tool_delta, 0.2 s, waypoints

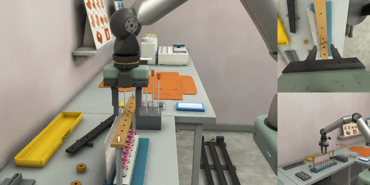R -31 272 705, 0 100 0, 100 0 -9, 46. Camera 442, 0 30 95, 100 0 0

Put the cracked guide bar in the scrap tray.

R500500505500500500500
